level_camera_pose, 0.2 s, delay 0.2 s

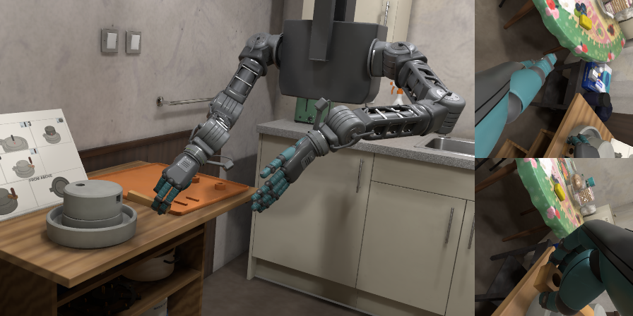R -158 408 1159, -50 86 5, -23 -8 -97, 27, tips 15 25 124, 24 66 125, 6 67 125, -10 43 56. L 54 259 1061, -92 19 33, 12 -68 72, 29, tips 55 -104 74, 27 -144 97, 5 -153 102, -18 -145 97. Base. Camera 518, 2 23 97, 100 -7 0
R460602540450586505477492403027t500500500i500500500m500500500r500500500 L514565515408519533512432572029t500500500i500500500m500500500r500500500 B500500500

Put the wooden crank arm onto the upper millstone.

R456605539449586506474492404012t503523493i498487496m499489496 Lt500500501m499500500
